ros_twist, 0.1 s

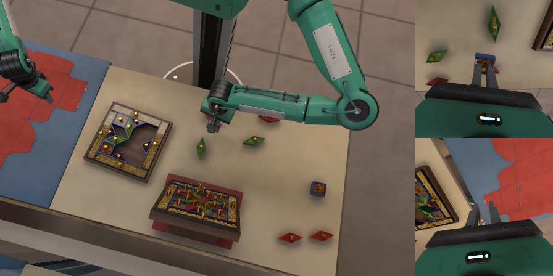R 531 -406 153, 0 0 -100, -8 -100 0, 24. L 374 175 111, 0 0 -100, -10 -100 0, 11. Base. Camera 806 247 1139, -33 -7 -94, -35 93 5

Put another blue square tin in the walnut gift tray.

right_twist: {linear: {x: 0.000, y: 0.000, z: 0.000}, angular: {x: 0.00, y: 0.00, z: 0.00}}
right_gripper: {position: 0.024}
left_twist: {linear: {x: 0.103, y: -0.219, z: 0.004}, angular: {x: 0.00, y: 0.00, z: 0.00}}
left_gripper: {position: 0.000}
cmd_vel: {linear: {x: 0.000, y: 0.000}, angular: {z: 0.00}}
